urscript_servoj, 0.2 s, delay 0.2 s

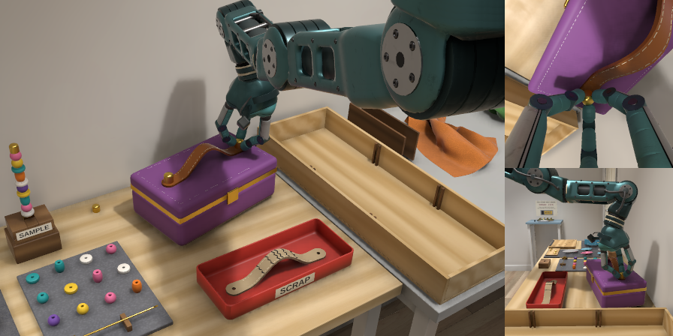R joints 31 61 26 -14 -107 -32, 567 -307 118, 28 -4 -96, 96 -1 28, 12, tips 0 -15 152, 12 7 151, -12 7 151. Torso joints 707. Base. Camera -95 508 754, 51 -66 -56, -78 -63 3
servoj([0.5485, 1.0634, 0.4611, -0.2398, -1.8671, -0.5511])
rq_move(234)
set_thumb([0.000, -0.015, 0.152])
set_index([0.012, 0.007, 0.151])
set_middle([-0.012, 0.007, 0.151])
set_torso([0.707])
set_base([0.000, 0.000, 0.0000])

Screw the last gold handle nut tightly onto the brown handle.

servoj([0.5745, 1.0742, 0.4374, 0.2007, -1.8762, 0.4435])
rq_move(255)
set_thumb([0.000, -0.005, 0.146])
set_index([0.000, 0.000, 0.145])
set_middle([0.000, 0.000, 0.144])
set_base([0.000, 0.000, 0.0004])
